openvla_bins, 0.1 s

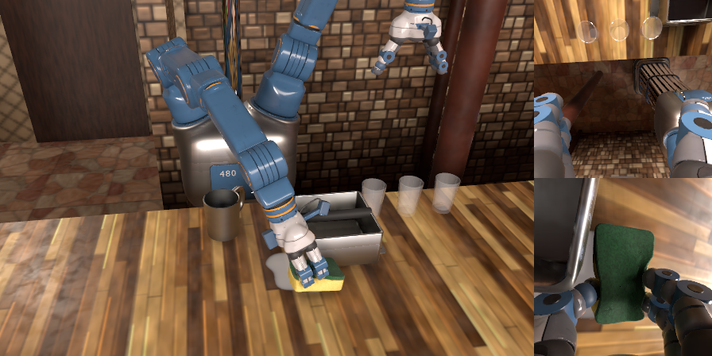R 73 168 866, 37 88 31, 30 20 -93, 37, tips 0 -31 116, 15 29 118, -16 29 118. L 317 -252 1019, 0 86 52, -99 7 -12, 115, tips 0 72 116, 15 -71 117, -15 -71 117. Camera 640, 0 -86 -51

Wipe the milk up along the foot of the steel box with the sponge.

128 132 131 128 128 128 49 128 128 128 128 128 128 128 128 128 128 128 128 128 128 128 255 128 128 128 128 128 128 128 128 128
